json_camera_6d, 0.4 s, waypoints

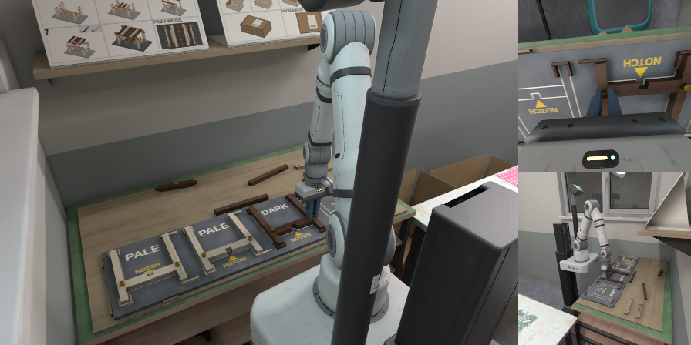R 169 133 1138, 1 86 52, -89 25 -39, 11. Base. Camera 751, -1 -86 -51
{"arm": {"position": [0.169, 0.133, 1.138], "rotation": [0.459, 0.456, -0.763, -0.888, 0.247, -0.387], "gripper": 0.011}, "base": [0.000, 0.000, 0.000]}

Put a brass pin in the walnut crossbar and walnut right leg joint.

{"arm": {"position": [0.167, 0.134, 1.137], "rotation": [0.459, 0.453, -0.764, -0.888, 0.247, -0.388], "gripper": 0.025}, "base": [0.000, 0.000, 0.000]}
